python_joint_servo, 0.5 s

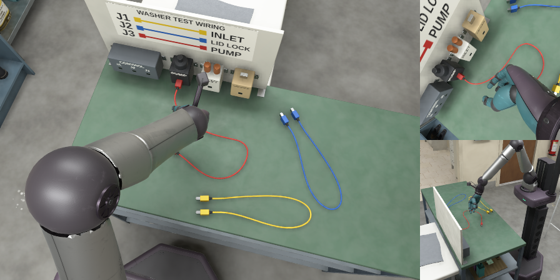R joints -7 34 -15 107 55 23 41, 591 27 149, 35 71 -61, 25 -70 -67, 10, tips 15 29 124, 15 65 126, 6 44 74, -10 40 66, -21 40 59. Torso joints 807. Base. Camera 216 -146 987, 34 8 -94, 23 -97 0
arm.servo_j([-0.117, 0.600, -0.268, 1.863, 0.951, 0.408, 0.710])
arm.gripper.move(0.010)
arm.move_thumb(0.015, 0.029, 0.124)
arm.move_index(0.015, 0.065, 0.126)
arm.move_middle(0.006, 0.044, 0.074)
arm.move_ring(-0.010, 0.040, 0.066)
arm.move_little(-0.021, 0.040, 0.059)
torso.move(0.807)
base.move(0.000, 0.000, 0.000)

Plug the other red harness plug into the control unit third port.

arm.servo_j([0.179, 0.549, 0.149, 2.039, 0.950, -0.033, 0.239])
arm.move_thumb(0.015, 0.030, 0.124)
arm.move_index(0.015, 0.065, 0.125)
arm.move_middle(0.006, 0.043, 0.074)
arm.move_little(-0.022, 0.040, 0.058)
